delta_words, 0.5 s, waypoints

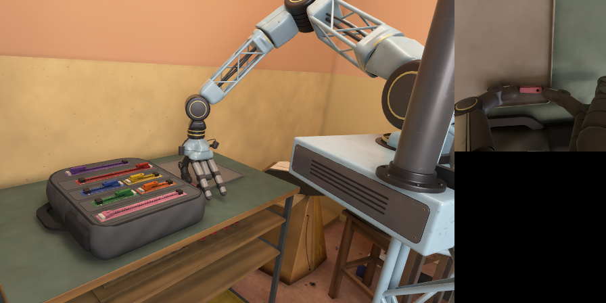R -75 453 990, 3 100 -3, 65 -4 -76, 42, tips 0 -34 158, 30 125 157, 0 31 159, -30 124 157. Base. Camera 1184, 3 30 95, 100 -9 0

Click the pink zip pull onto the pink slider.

R right 1 down 1 tipaway 0 close 7t500502500i500500501m500495501r500500500 B500500500
